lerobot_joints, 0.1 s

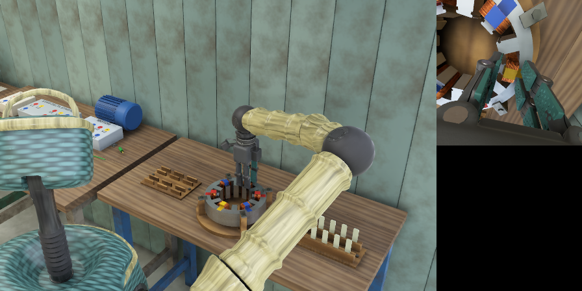R joints 125 37 50 94 -66 -72 -25, 811 -229 98, 4 -3 -100, 93 -37 5, 31. Torso joints 500. Camera -533 -434 1007, 85 19 -50, 21 -98 -1
{"j1.pos": 124.8, "j2.pos": 37.0, "j3.pos": 49.8, "j4.pos": 93.6, "j5.pos": -65.6, "j6.pos": -72.2, "j7.pos": -24.8, "grip.pos": 28, "t1.pos": 499.6}

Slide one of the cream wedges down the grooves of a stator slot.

{"j1.pos": 125.3, "j2.pos": 37.2, "j3.pos": 50.3, "j4.pos": 93.5, "j5.pos": -65.4, "j6.pos": -73.0, "j7.pos": -25.0, "grip.pos": 28, "t1.pos": 499.6}
